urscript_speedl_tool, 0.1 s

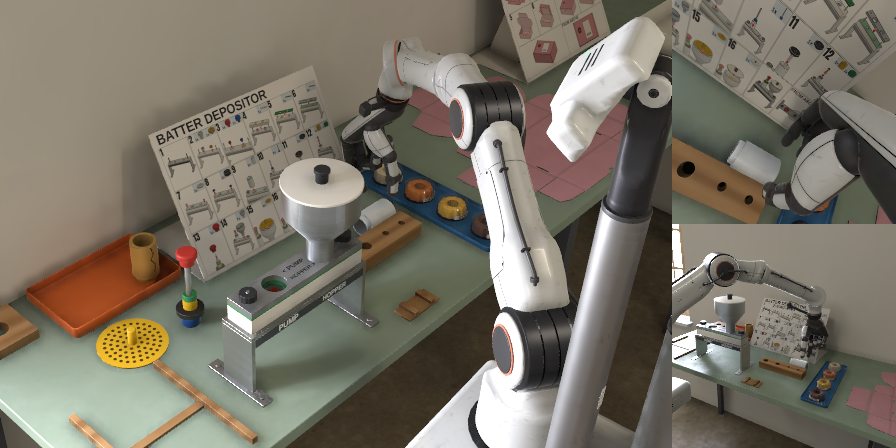R 124 1191 1735, 26 93 -26, -67 37 65, 40, tips 22 24 177, 22 109 178, 9 62 106, -14 57 94, -31 56 85. Base. Camera 1276, 2 60 80, 100 -3 0

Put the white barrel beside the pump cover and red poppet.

speedl(in_tool([0.000, 0.009, 0.054, 0.03, -0.09, -0.12]), a=5)
rq_move(180)
set_thumb([0.000, 0.000, 0.000])
set_index([0.000, 0.000, 0.000])
set_middle([0.000, 0.000, 0.000])
set_ring([0.000, 0.000, 0.000])
set_little([0.000, 0.000, 0.000])
set_base([0.000, 0.000, 0.00])
